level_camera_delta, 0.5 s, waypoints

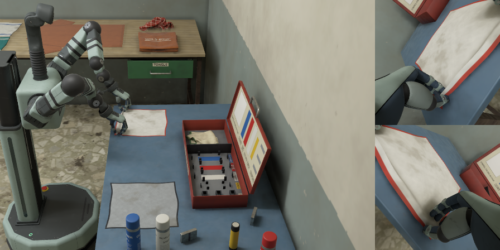R -296 1119 1788, 0 100 2, 98 0 17, 18, tips 12 21 105, 18 51 105, 4 52 105, -11 47 102. L -300 1119 1997, 1 100 -1, -100 1 10, 3, tips 13 -32 105, 18 -46 106, 3 -48 106, -10 -46 103. Base. Camera 1132, 1 52 86, 100 -3 0

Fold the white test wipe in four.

R501502499499500500483t500511499i500492500m500492500r500491500 L500500501501499499497t500497500i500504499m500507500r500507499 B500500500
